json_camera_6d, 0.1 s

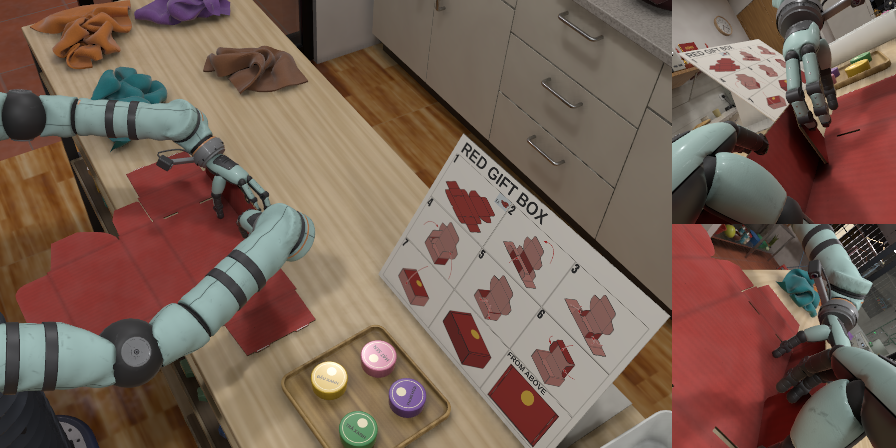R -142 39 1323, -2 52 85, -51 -74 44, 53, tips 13 6 104, 18 71 105, 3 73 106. L -176 -19 1403, 18 92 35, -87 -2 49, 79, tips 18 7 102, 17 -80 106, 4 -90 105. Base. Camera 1897, 0 -68 -74
{"right": {"position": [-0.142, 0.039, 1.323], "rotation": [-0.860, 0.426, -0.282, -0.510, -0.739, 0.440], "gripper": 0.053, "thumb": [0.013, 0.006, 0.104], "index": [0.018, 0.071, 0.105], "middle": [0.003, 0.073, 0.106]}, "left": {"position": [-0.176, -0.019, 1.403], "rotation": [-0.460, 0.390, -0.798, -0.870, -0.017, 0.493], "gripper": 0.079, "thumb": [0.018, 0.007, 0.102], "index": [0.017, -0.080, 0.106], "middle": [0.004, -0.090, 0.105]}, "base": [0.000, 0.000, 0.000]}

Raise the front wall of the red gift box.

{"right": {"position": [-0.157, 0.047, 1.303], "rotation": [-0.903, 0.330, -0.275, -0.425, -0.774, 0.470], "gripper": 0.053, "thumb": [0.012, 0.006, 0.104], "index": [0.018, 0.072, 0.106], "middle": [0.003, 0.072, 0.105]}, "left": {"position": [-0.176, -0.011, 1.411], "rotation": [-0.472, 0.391, -0.790, -0.859, -0.001, 0.512], "gripper": 0.077, "thumb": [0.010, 0.007, 0.102], "index": [0.018, -0.078, 0.107], "middle": [0.004, -0.090, 0.105]}, "base": [0.000, 0.000, 0.000]}
